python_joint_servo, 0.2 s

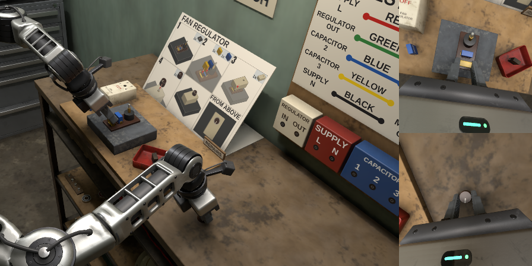R joints 68 46 -59 71 -116 77 17, 612 -346 28, 38 1 -93, 4 -100 0, 27. L joints 90 15 -88 95 -121 91 87, 517 15 92, 51 7 -86, 14 -99 0, 25. Torso joints 355. Camera 236 -784 707, 47 63 -61, 85 -51 13
right.servo_j([1.185, 0.803, -1.031, 1.234, -2.024, 1.343, 0.298])
right.gripper.move(0.027)
left.servo_j([1.577, 0.263, -1.541, 1.663, -2.105, 1.583, 1.525])
left.gripper.move(0.025)
torso.move(0.355)

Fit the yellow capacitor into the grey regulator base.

right.servo_j([1.185, 0.800, -1.031, 1.229, -2.023, 1.342, 0.296])
right.gripper.move(0.017)
left.servo_j([1.562, 0.262, -1.552, 1.658, -2.117, 1.570, 1.528])
left.gripper.move(0.000)
